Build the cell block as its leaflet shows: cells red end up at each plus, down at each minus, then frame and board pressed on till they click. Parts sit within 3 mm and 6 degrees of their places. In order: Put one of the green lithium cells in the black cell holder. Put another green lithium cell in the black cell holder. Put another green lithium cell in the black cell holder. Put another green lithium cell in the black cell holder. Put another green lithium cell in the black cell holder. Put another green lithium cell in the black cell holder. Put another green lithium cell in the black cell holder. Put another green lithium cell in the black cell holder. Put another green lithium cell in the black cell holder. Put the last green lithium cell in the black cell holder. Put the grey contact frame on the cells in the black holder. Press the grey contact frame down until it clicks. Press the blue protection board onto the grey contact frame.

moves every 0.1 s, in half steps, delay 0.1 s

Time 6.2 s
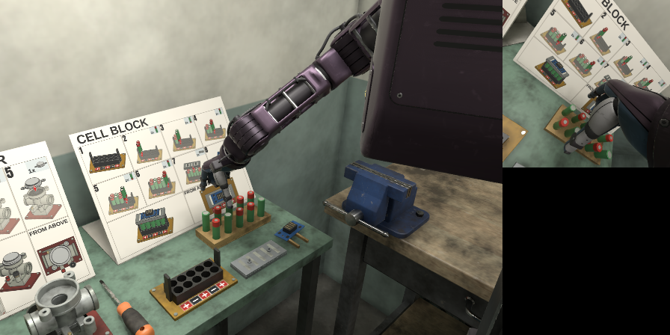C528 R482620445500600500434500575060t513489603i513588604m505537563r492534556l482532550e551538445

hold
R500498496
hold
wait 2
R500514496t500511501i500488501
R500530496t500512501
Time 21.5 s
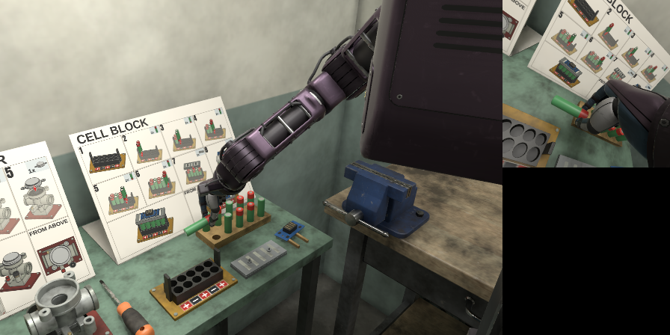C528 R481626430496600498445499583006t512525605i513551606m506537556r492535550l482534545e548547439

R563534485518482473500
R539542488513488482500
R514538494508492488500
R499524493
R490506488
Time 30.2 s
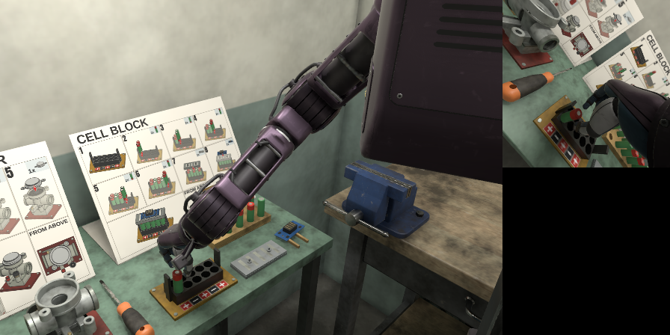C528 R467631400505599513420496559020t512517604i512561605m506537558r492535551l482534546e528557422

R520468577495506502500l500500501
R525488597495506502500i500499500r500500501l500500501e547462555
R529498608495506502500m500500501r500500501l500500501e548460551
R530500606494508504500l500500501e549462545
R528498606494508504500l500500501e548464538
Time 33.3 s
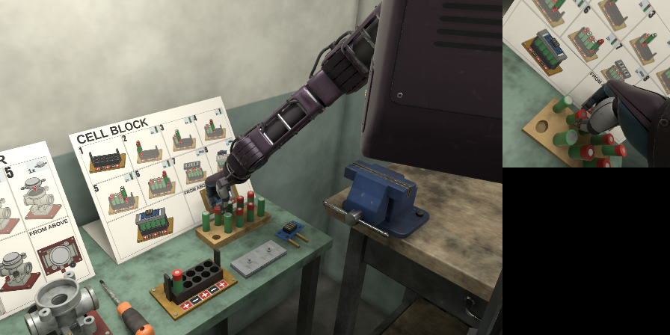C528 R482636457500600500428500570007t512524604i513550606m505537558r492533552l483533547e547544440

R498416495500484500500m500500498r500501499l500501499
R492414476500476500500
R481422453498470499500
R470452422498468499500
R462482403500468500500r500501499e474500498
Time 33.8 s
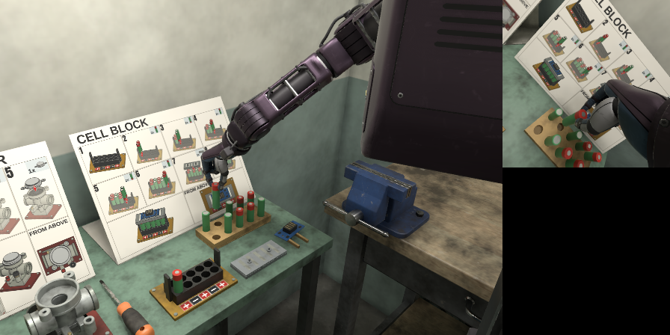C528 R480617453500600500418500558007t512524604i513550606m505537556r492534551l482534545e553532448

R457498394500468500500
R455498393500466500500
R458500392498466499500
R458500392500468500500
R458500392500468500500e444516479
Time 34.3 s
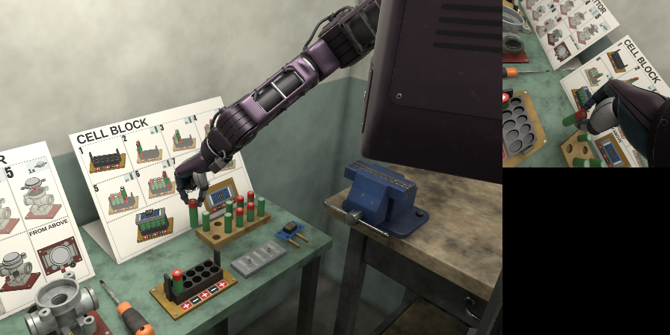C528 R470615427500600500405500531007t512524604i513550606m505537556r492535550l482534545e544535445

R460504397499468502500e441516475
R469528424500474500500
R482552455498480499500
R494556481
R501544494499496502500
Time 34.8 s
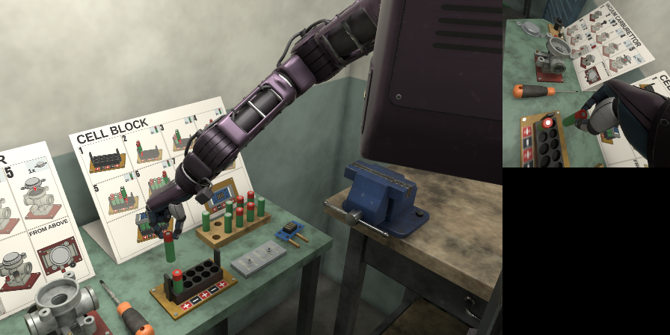C528 R461620406501600500400501507007t512524604i513550606m505537556r492535550l482534545e532541438

R501524498
hold
hold
hold
R502500496
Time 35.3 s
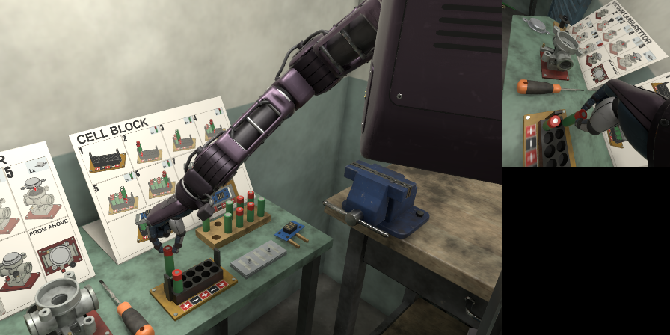C528 R461626406500600500400500506007t512524604i513550606m505537556r492535550l482534545e531545436

R504502493
R503506490
R504506488
R503506490
R504506491
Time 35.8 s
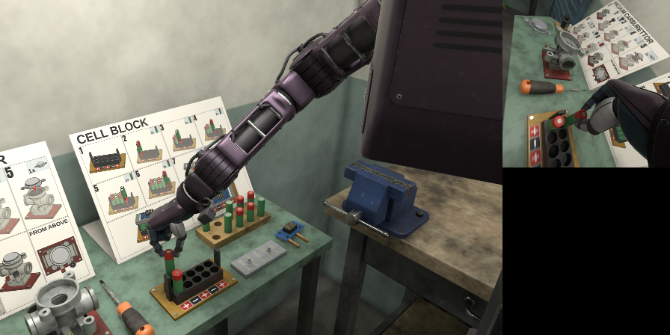C528 R462628404500600500400500506007t512524604i513550606m505537556r492535550l482534545e531546435

R504508493
R504508493
R501508494
R500510496
R499510497
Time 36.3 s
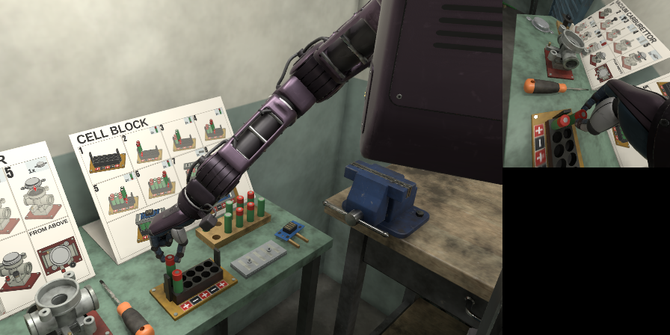C528 R462630403500600500400500506007t512524604i513550606m505537556r492535550l482534545e532548434

R501510498
R501510498
R501510498
R501510498
R501510498
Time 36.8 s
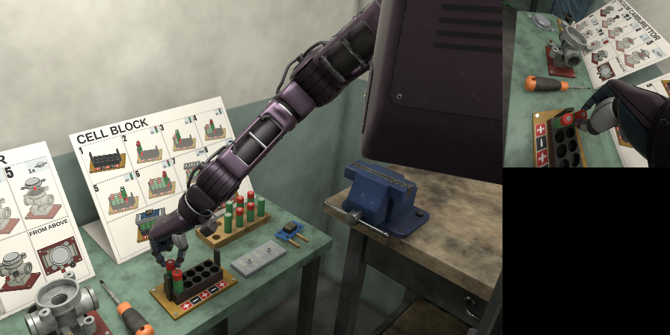C528 R462633403500600500400500506007t512524604i513550606m505537556r492535550l482534545e531549432

R501510498
R501510498
R499508497
hold
hold
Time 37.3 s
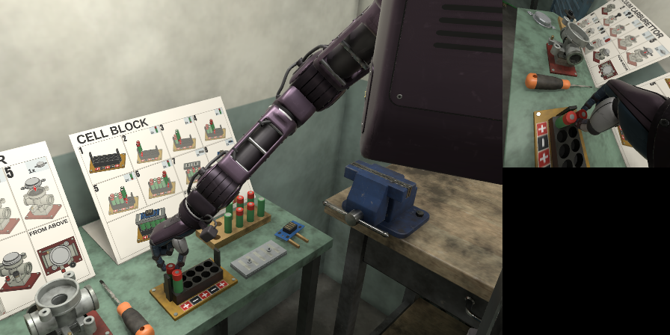C528 R462635403500600500400500506007t512524604i513550606m505537556r492535550l482534545e531551431

hold
R501500498t501505499i501494498
Rt500502500i500498500
R501498498t500499500i500501500
R501494498t500497500i500503500
R501478498500502500500t500495500i499505500
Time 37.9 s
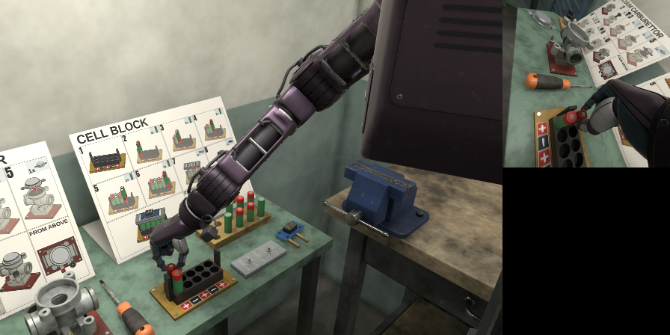C528 R463635403500600500400500506009t512523605i513551606m505537556r492535550l482534545e531551431

R501460503500506500500t500490500i499513499m500499503r500500502l500500501e501476521
R504452522500516500500t500494500i499510499m500499504
R512458544501526498500t500498500i500506499m500500504
R519472565501534498500m500500504r500500502l500500501
R522488580500536500500m500500502l500500501
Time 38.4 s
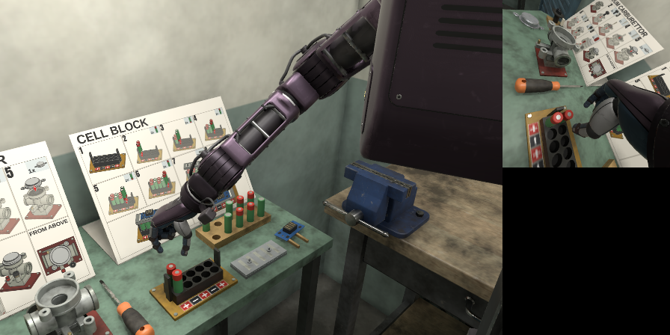C528 R464626407500600500401500516022t512515605i512562605m505536559r492535552l482534546e534546436

R524498586500536500500m500500502l500500501
R525500589502538501500r499500502l500500501e528488516
R526500587502538501500l500500501
R523500588500536500500l500500501
R523500588500536500500r500499501l500500501
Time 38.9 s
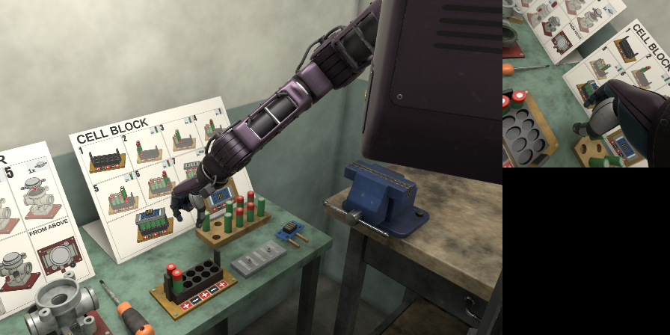C528 R470625429500600500412500547021t512516605i512563605m505536562r491535554l482534548e542543440

R522500585501536498500l500500501
R521512573503534499500
R516524557502530501500
R509532531500520500500
R504532511500510500500
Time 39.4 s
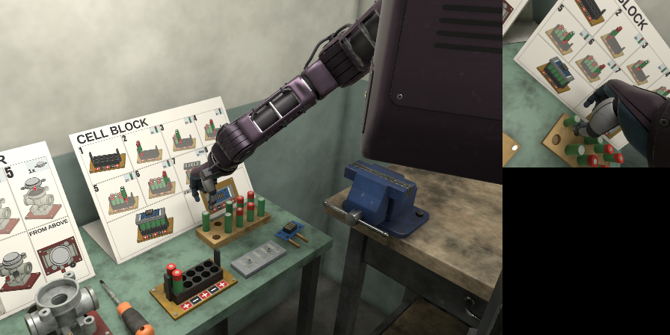C528 R475628450500600500430500571021t512516605i512563605m505536562r491534555l482534549e545543441

R502520501
R499506497502502501500e492500498
hold
hold
R501510498t500506500i500495500l501499501
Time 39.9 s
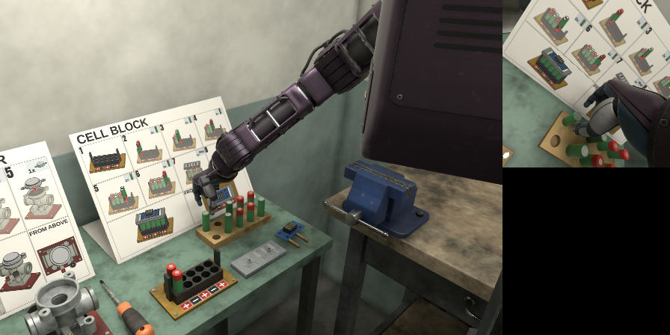C528 R475632452500600500434500575021t512516605i512563605m505536562r491534555l482534549e543545439

R501520498
R499524497t500506500i500495500
R499518497t500505500i500495500
R498512499t500505500i500495500
R501506498t500505500i500495500
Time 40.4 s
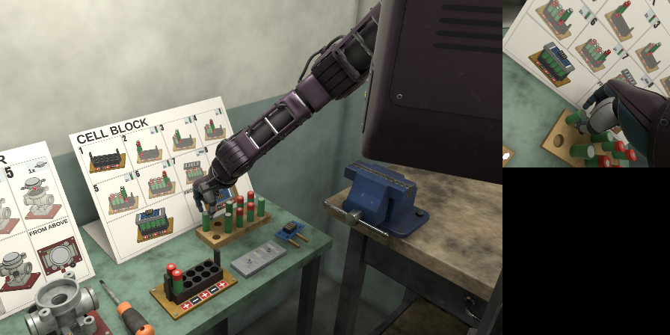C528 R475636452500600500434500575011t513523605i512557605m505536562r491534555l482533550e542548437

R501502498t500505500i501495500
R501500498t500502500i500498500
Rt501506498i501494498m500500499r500500499l500500499
Rt501507498i501494498m500500497r500500497l500500498
R501498498t500509498i501492498
R499482497m500500497l501500498
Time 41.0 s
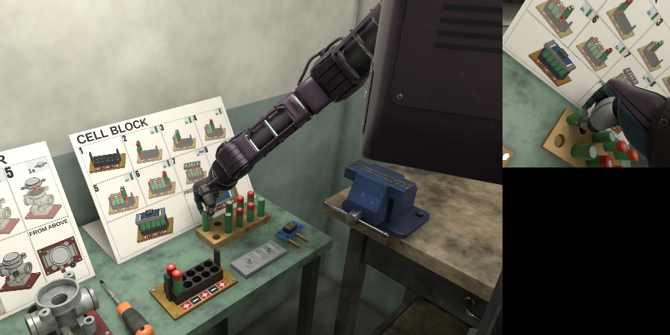C528 R475637452500600500434500575006t513526605i513553605m505536561r491534554l482533549e541548437

R499464497m500500497r500500498l501500498
R500442496500498500500t501508498r500500498
R500430487500494500500
R496434458500492500500
R495450430501490498500m500500499r500501499l500501499e505480512
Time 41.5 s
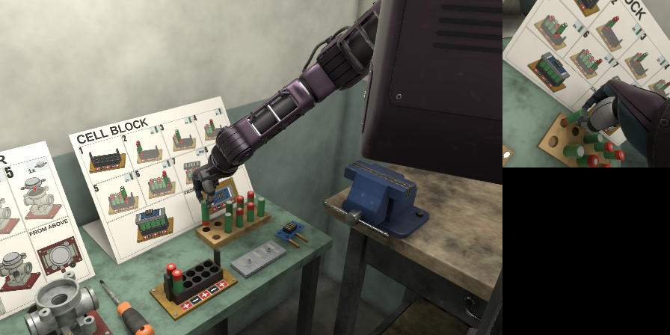C528 R475627451500600500432500574005t512527605i513553606m506537557r492534551l483533546e545543441

R493474407501488498500e494498499
R491494397500488500500e486516488
R491504393498488499500
R492506395498488499500
R491506397500486500500
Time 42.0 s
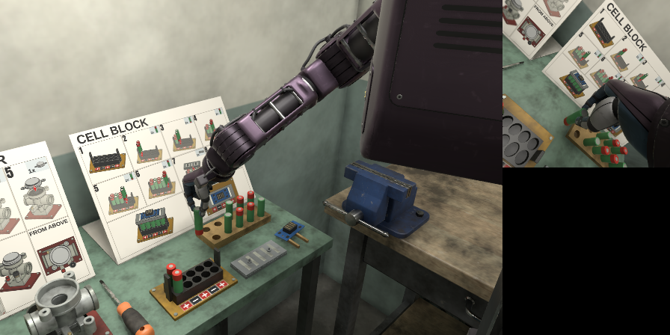C528 R473621429500600500426500567005t513527605i513553606m506537556r492534550l482534546e544544440

R492508400500488500500
R494514414500492500500e473528469
R495522430500494500500e475526470
R496530455e484522474
R498530477
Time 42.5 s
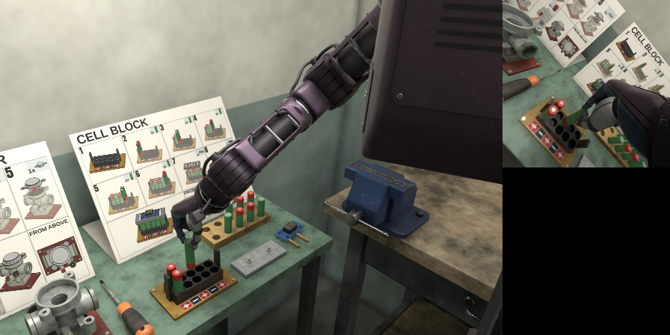C528 R472624406500600500420500560005t513527605i513553606m506537556r492534550l482534546e537552432

R500518491
hold
hold
hold
R499500497
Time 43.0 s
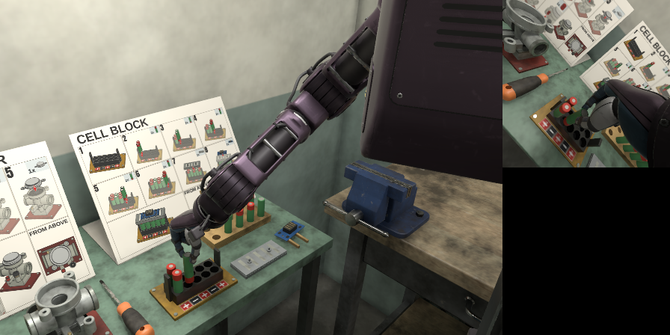C528 R471628403500600500420500559005t513527605i513553606m506537556r492534550l482534546e536554429

R496504496
R496506494
R496508494
R498508495
R499510497
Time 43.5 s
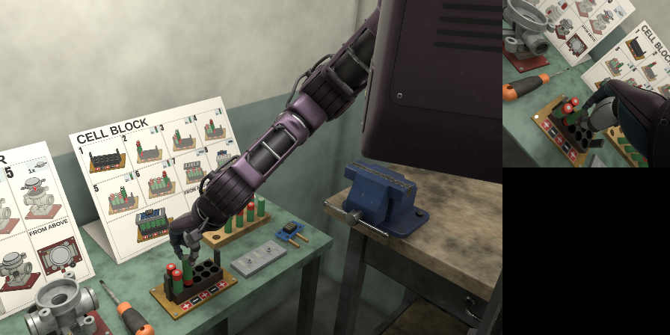C528 R471630402500600500420500560005t513527605i513553606m506537556r492534550l482534546e535555428

R501510498
R501510498
R501510498
R501510498
R501510498
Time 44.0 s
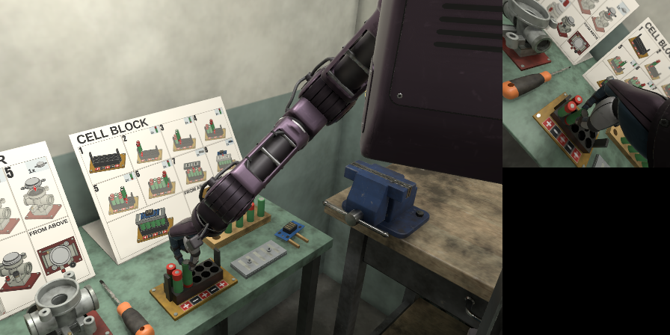C528 R471632402500600500420500560005t513527605i513553606m506537556r492534550l482534546e535556427

R499510497
R499510497
R501510498
R501506498
R501504498
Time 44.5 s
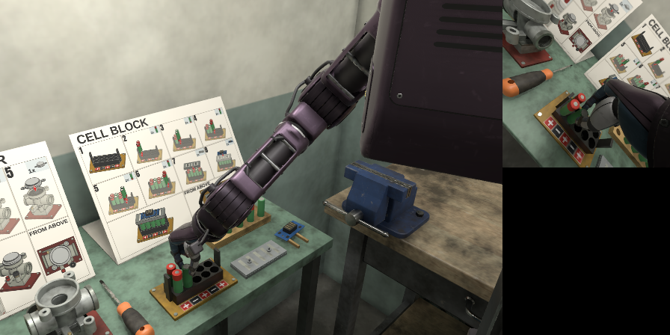C528 R471635402500600500420500559005t513527605i513553606m506537556r492534550l482534546e535557426

R501498498
hold
hold
hold
hold
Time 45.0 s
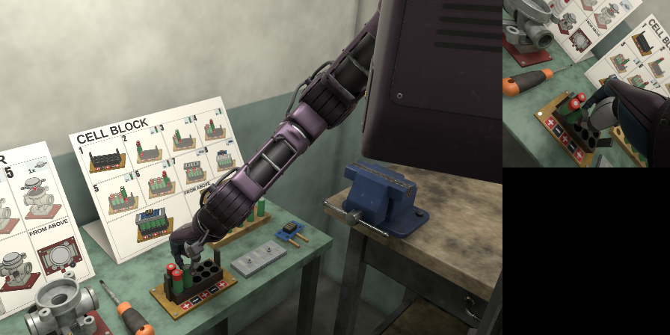C528 R471635402500600500420500559005t513527605i513553606m506537556r492534550l482534546e535557426

hold
Rt501504499i501496499
Rt499500500i500499500
R501496498t500498500i500502500
R501492498t500496500i500504500
R500476500t500489499i500510499m500500502r500500501l500500501
R502458505t500490499m500501503r500500502l500499502
R511454528500502500500t500494500i500505500r500500503l500499503
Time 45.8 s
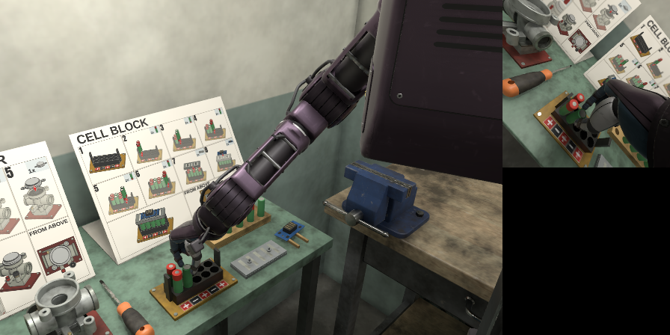C528 R471633402500600500420500560013t513522605i513558606m506537557r492534550l482534546e536557427

R521460555500506500500t500499500m500500504l500499503
R532476583500508500500i500499500r500500502e541460547
R536490598500508500500r500500502e545458545
R539498605500508500500e547458539
R539500605500508500500m500500501l501500501e546462534
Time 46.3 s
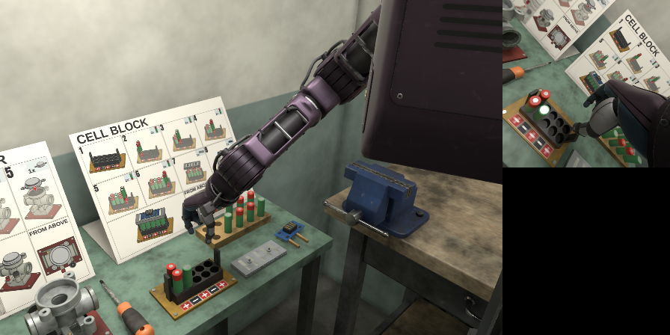C528 R477625418500600500423500563020t512517605i513562605m506537562r492534554l482533549e544548437

R540500603500508500500e544464529
R538500602500508500500e539466524
R534508589500508500500
R528520570
R516532539501504498500
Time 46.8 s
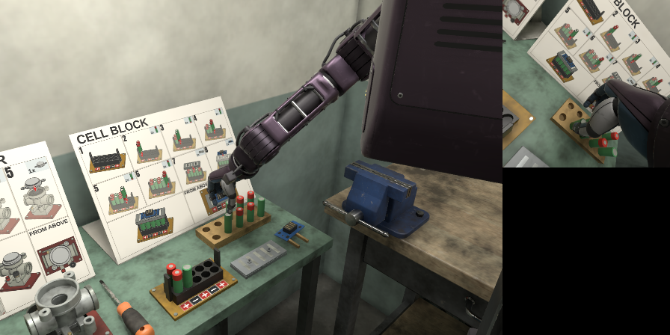C528 R486626444500600500427500569020t512517605i513562605m506537562r492534555l482533550e554540444

R507534517
R501522503
hold
hold
R500500496
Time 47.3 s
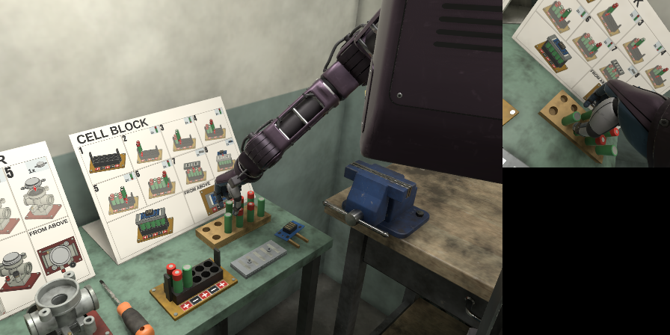C528 R489632450501600500428501570020t512517605i513562605m506537562r492534555l482533550e554542443

Rt500506500i500496500
R499510497
R499520497i500496500
R499522497t500505500i500496500
R498518499501500503500t500505500i500496500
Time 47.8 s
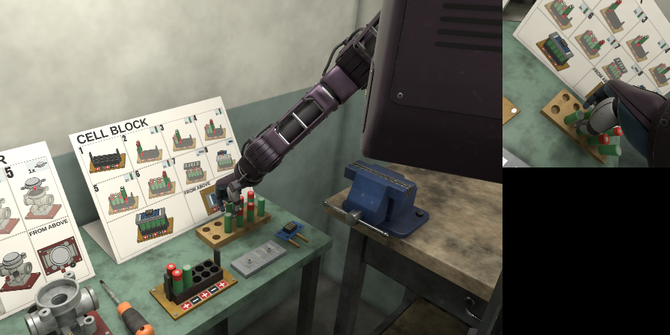C528 R489635450501600500428501570013t513522605i513558605m506537562r492534555l482533550e554543442

R500512500i500496500
R501508498t500505500i500495500
Rt500505500i500495500
Rt500503499i500498499
Rt501506498i501495498m500500498r500500498l500500498
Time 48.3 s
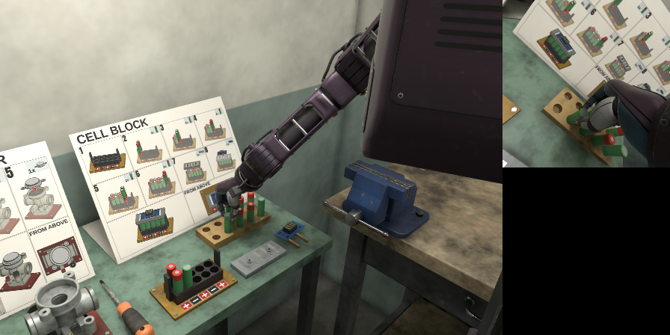C528 R488637450500600500428500570006t513527605i513554606m506537562r492534555l482533550e553546440

Rm500500497
R501496498t500508498i501493499r500500498
R501480498m500500497r500500498l500500498
R499460497
R496440496501492498500m500500497r500500498l500500498e513456527
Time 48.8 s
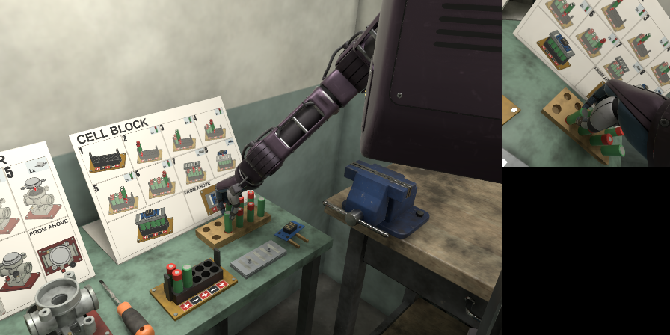C528 R489635450500600500428500570005t512528605i513554606m506537559r492534552l482533547e554545441

R494430486501480498500e514448530
R481436466500470500500
R468454444498464499500t501507498m500500499r500501498l500501499
R458478428498462499500
R455494420500462500500
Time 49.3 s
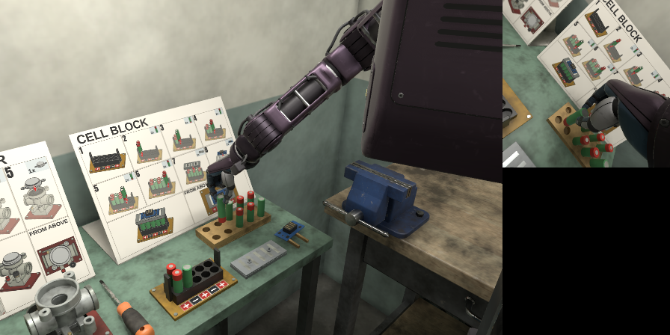C528 R484621442500600500415500552005t512528605i513554606m506537556r492535550l482533546e555535446

R453504419500462500500
R455506420500462500500e456512489
R455504420500462500500e450508488
R456504422500462500500
R457508425500468500500
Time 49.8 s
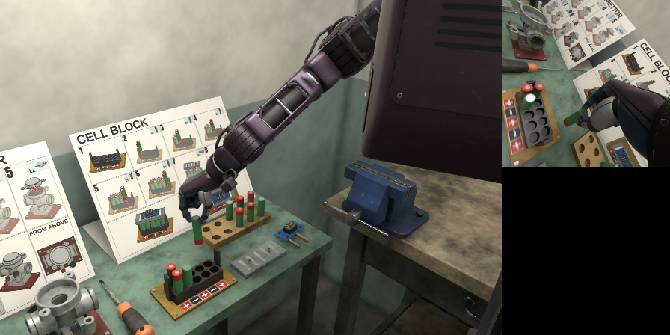C528 R472622422500600501402500521005t512528605i513554606m506537556r492535549l482534545e545539443

R462512434500476500500
R475520452500486500500
R486524470
R496516487
R498504495
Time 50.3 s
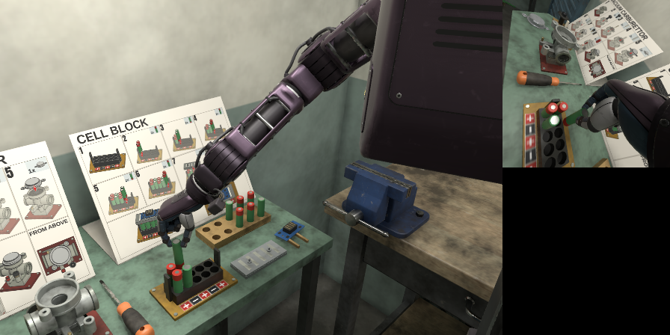C528 R465626409501600501400500506005t512528605i513554606m506537556r492535549l482534545e536543438

hold
hold
R502500496499500502500
R504502493500500504500
R506504492
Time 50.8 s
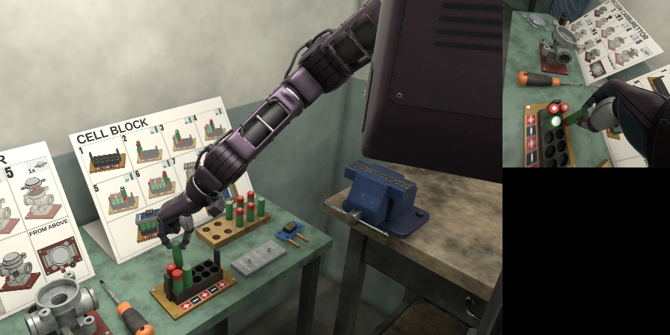C528 R465627409499600500400499506005t512528605i513554606m506537556r492535549l482534545e535544437

R507506490502500505500
R507506490502500505500
R508506488502500505500
R507506490
R507508490500500504500
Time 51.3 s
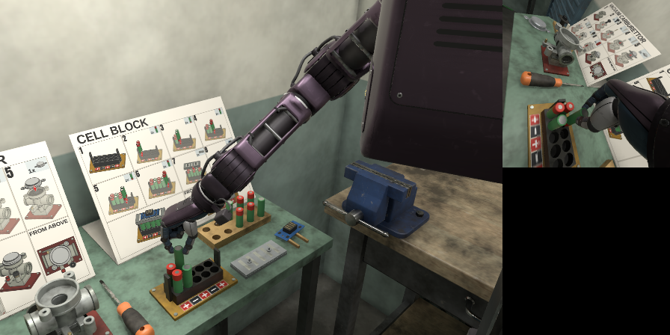C528 R467628407495600501400495506005t512528605i513554606m506537556r492535549l482534545e538547436

R504508493t502506499i501492498
R503510495
R499510497
R498512499
R501512498
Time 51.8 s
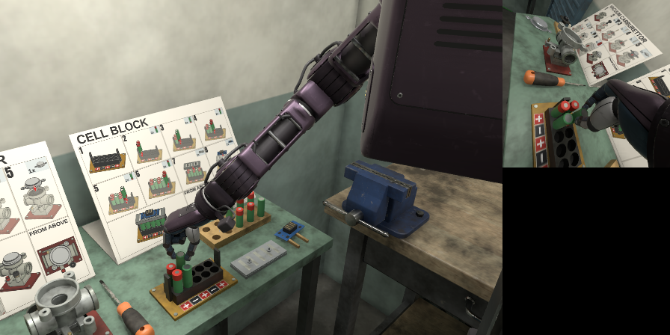C528 R468631406494600501400494506006t513527605i513553606m506537556r492535549l482534545e540550435

R501512498
R501510498
R499510497
R499510497
R499510497
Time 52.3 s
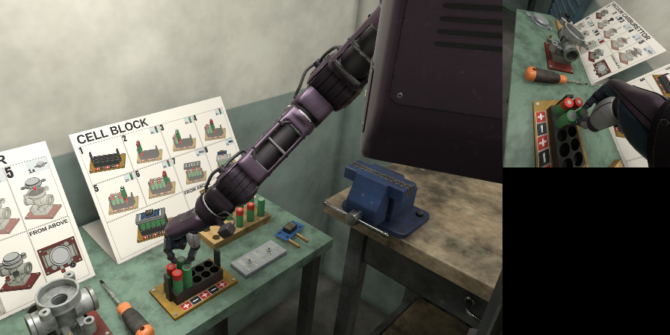C528 R468634406494600501400494506006t513527605i513553606m506537556r492535549l482534545e540551433

R501508498
Rt500507498
R501500498
hold
hold
hold
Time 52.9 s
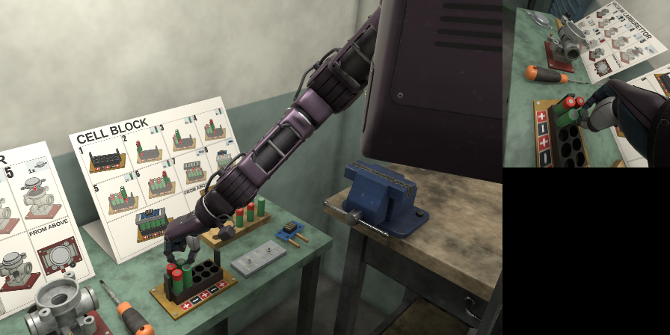C528 R468635406494600501400493506005t513527605i513554606m506537556r492535549l482534545e540552432

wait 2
Ri501493498
R501498498t500503499i500497499
Rt500499500i500501500
R499496497t500498500i500502500
R499492497t500496500i500504500
R500476500502502501500t500489500i500510500m500500502r500500502l500500501
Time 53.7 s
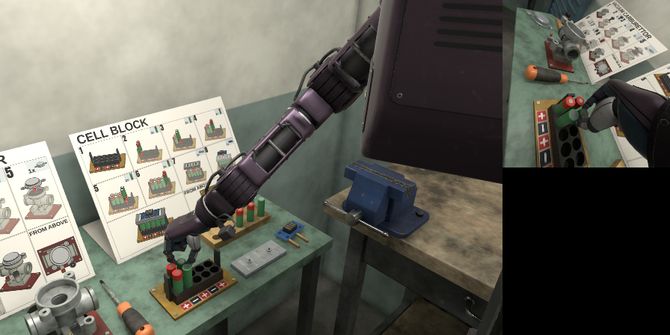C528 R468635406494600501400494506008t513526605i513555606m506537556r492535549l482534545e540552433

R503460504500506500500t500491500i500508500r500499504l500499502
R513454522500516500500i500504499m500500505l501499502
R527460545499524497500t500499499r500499504l501499502
R538476566499532497500i500499500m499500504r500500502
R547490581497536496500r500500502l500500502e546476525
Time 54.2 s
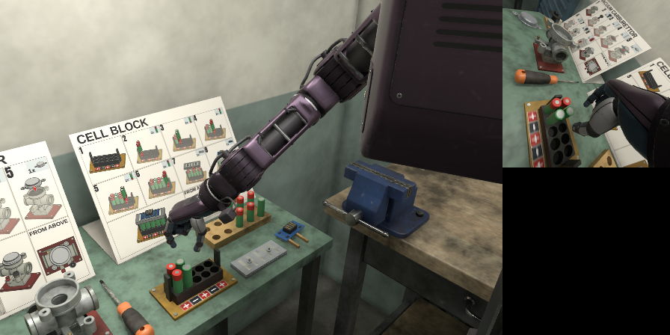C528 R470626411494600502401494516021t513516605i513563605m506537560r492534553l482533547e544548437

R551498590497538496500e545476522
R551498590499538497500i500499500e542476519
R550500588499538497500l500500501e539478515
R552500589499538497500e536478513
R549500589499538497500
